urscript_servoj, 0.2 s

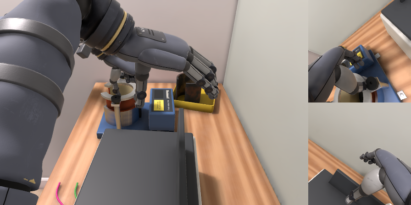R joints 92 25 -62 106 -127 95 -112, 565 -28 317, 22 13 -97, 97 5 23, 96, tips 15 -12 123, 21 106 124, 4 106 125, -13 107 122, -28 104 102. L joints 102 69 -95 130 65 -73 61, 470 246 155, 0 0 -100, -100 7 0, 39, tips 12 -16 124, 24 -70 126, 6 -70 126, -10 -41 66, -22 -39 60. Torso joints 611. Base. Camera 515 -369 517, 5 84 -54, 100 -6 0
servoj([1.6106, 0.4374, -1.0808, 1.8434, -2.2192, 1.6642, -1.9588]) # right
rq_move(0) # right
set_thumb([0.015, -0.012, 0.123]) # right
set_index([0.021, 0.106, 0.124]) # right
set_middle([0.004, 0.106, 0.125]) # right
set_ring([-0.013, 0.107, 0.122]) # right
set_little([-0.028, 0.104, 0.102]) # right
servoj([1.7794, 1.2056, -1.6621, 2.2760, 1.1382, -1.2689, 1.0705]) # left
rq_move(152) # left
set_thumb([0.012, -0.016, 0.124]) # left
set_index([0.024, -0.070, 0.126]) # left
set_middle([0.006, -0.070, 0.126]) # left
set_ring([-0.010, -0.041, 0.066]) # left
set_little([-0.022, -0.039, 0.060]) # left
set_torso([0.611])
set_base([0.000, 0.000, 0.0000])

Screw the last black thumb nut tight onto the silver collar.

servoj([1.6046, 0.4472, -1.0779, 1.8405, -2.2172, 1.6547, -1.9667]) # right
servoj([1.7767, 1.1668, -1.6633, 2.2692, 1.1189, -1.2807, 1.1173]) # left
rq_move(192) # left
set_thumb([0.033, -0.044, 0.118]) # left
set_ring([-0.010, -0.041, 0.065]) # left
set_little([-0.021, -0.039, 0.059]) # left
set_base([0.000, 0.000, 0.0002])
